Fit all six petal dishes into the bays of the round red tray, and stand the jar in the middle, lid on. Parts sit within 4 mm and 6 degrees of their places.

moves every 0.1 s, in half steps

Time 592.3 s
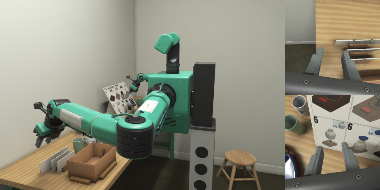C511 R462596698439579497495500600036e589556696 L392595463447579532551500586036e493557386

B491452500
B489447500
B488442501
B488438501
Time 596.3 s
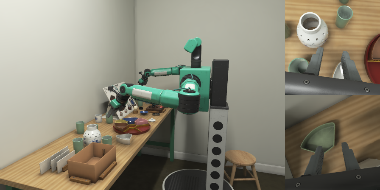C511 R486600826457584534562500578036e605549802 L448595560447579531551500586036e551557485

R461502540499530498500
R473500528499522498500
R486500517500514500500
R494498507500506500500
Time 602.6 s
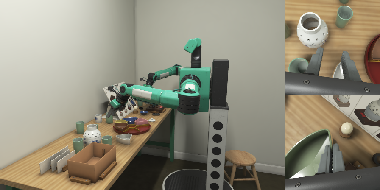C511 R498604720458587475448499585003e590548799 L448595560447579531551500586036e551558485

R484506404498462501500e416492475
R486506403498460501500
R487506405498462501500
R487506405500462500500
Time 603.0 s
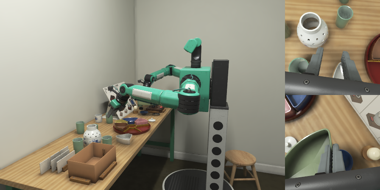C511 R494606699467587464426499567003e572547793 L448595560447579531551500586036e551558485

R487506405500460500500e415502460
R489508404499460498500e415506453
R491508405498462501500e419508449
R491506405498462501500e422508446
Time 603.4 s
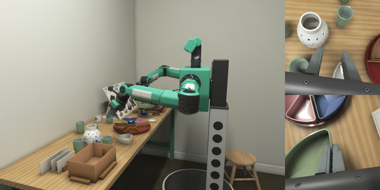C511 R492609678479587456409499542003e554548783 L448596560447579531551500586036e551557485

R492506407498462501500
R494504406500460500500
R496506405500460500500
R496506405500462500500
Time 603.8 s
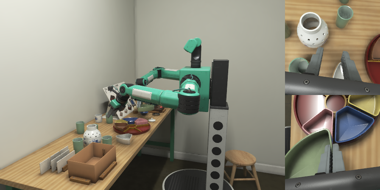C511 R490610658493587452401500514003e538551769 L448595560447579531551500586036e551558485

R496506405498462501500
R499506406500462500500
R500508405500462500500e441518410
R502508404500462500500e447518408
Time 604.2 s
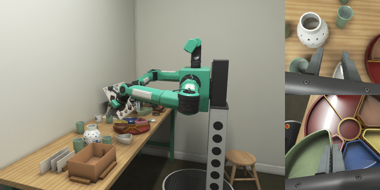C511 R490612637507587451401499485003e525555751 L448595560447579531551500586036e551558485

R502512404500462500500e453526403 Le496494500
R505512405500462500500e458526398
R506514407498462501500
R506522413500464500500
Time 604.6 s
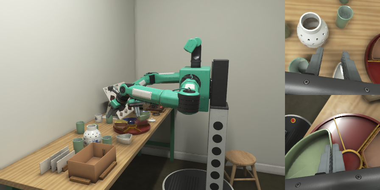C511 R490615619519587455408499460003e516561730 L448595560447579531551500586036e551557485

R506522422500470500500
R506522451500480500500
R505520478500490500500
R503512497
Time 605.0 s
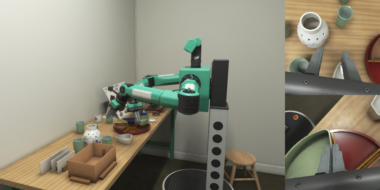C511 R491621607527587458416500446003e513565716 L448595560447579532551500586036e551557485

hold
hold
hold
hold
hold
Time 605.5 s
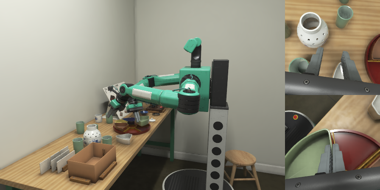C511 R491621607526587458416500446003e513566716 L448595559447579532551500586036e551557485

R502496504
hold
R503496503
hold
hold
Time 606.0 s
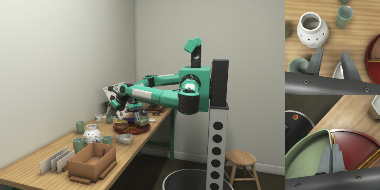C511 R491621607526587458416500446003e513566716 L448595560447579532551500586036e551557485

R505514502
R507530501
R507540501
R505540502
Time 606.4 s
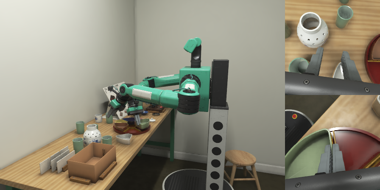C511 R492628607527587458416500446003e513569716 L448595560447579531551500586036e551557485

R503534501
R503524501
R503512501
hold
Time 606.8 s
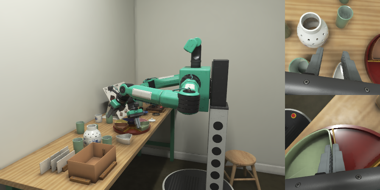C511 R492632607527587458416500446003e514572715 L448595560447579532551500586036e551557485

hold
R503498501
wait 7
R503498501500500500519
hold
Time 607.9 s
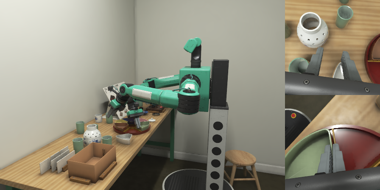C511 R492632607527587458416500446013e514572715 L448595560447579532551500586036e551557485

hold
hold
R503494501 L503500501
R503482501 L509512500499502498500
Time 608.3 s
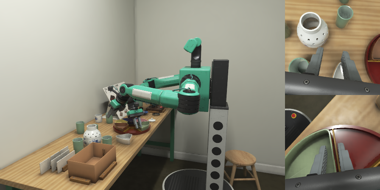C511 R492632607527587458416500446022e514572715 L448596559447579532551500586036e551557485

R503468505500502500500 L516528501498504496500
R507452519500510500500 L527552501495506494500
R511444534497520499518 L536572501493506490500
R514458549497530499500 L543584502491508486500
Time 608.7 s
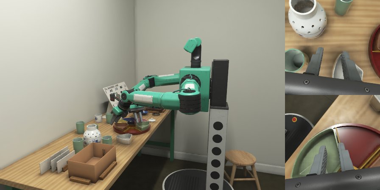C511 R493623610524587456412500452023e514567721 L453607559452582531554500584036e553557485

R514476555497536499500 L543586502491510486500
R515486557496538500500 L538578500491508491500
R516490559496538500500 L532566498494506492500
R517492561497538499500 L524544500495504494500
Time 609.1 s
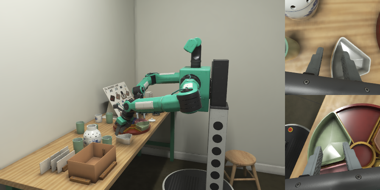C511 R495620623511585449402499478040e519562739 L461624559461587529559500581036e552556485

R515494561497538499500 L513524500496504495500
R515496561496538500500e534476568 L507508501
R515496561496538500500e536478563 L504500500500500500500
R516496559497538499500e536484558 L503496501e499500503
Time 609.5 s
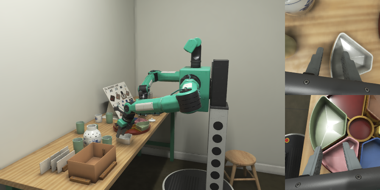C511 R498619636496584446400500507040e526557754 L462627559463589528560500580036e551556485

R514496560497538499500e537488556 Le497504503
R515500561496538502500e538492555
R515496561496538502500
R516496563496538502500
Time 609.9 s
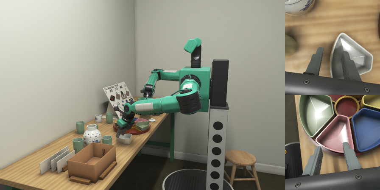C511 R501619650478582448408500538040e535555766 L462627559463588528560500580036e552557485

R514496564498538501500
R516498563498538501500
R516498563498538501500
R516498563496538502500e550516541
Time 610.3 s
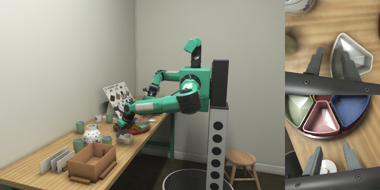C511 R503618664463581455422500563040e545559777 L462627559463588528560500580036e552557485

R515498561496538502500e548514537
R514498560499534503500e546516532
R513498551499530503500e539514526 Le496502502
R510498537499522503500
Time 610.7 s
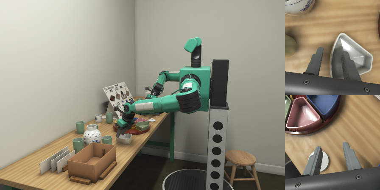C511 R506618676452580464439500580040e555562784 L462627559463588528560500580036e551556485

R507498521500512500500
R502498510500506500500
hold
hold
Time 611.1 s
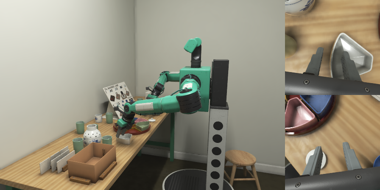C511 R506618677450580465443500582040e557563786 L462627559463588528560500580036e552557485

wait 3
L502496504
hold
hold
L503500501
L503506503
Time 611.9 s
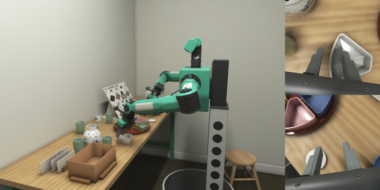C511 R506618677450580465443500582040e557563786 L462627560463588528560500580036e551557485

L503516503
L503528503
L503532501
L503526501
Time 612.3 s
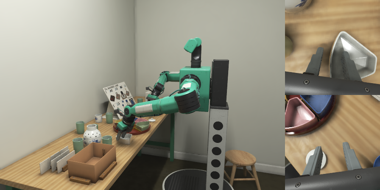C511 R506618677450580465443500582040e557563786 L462632560463588528560500580036e549556486

L503518501
hold
hold
hold
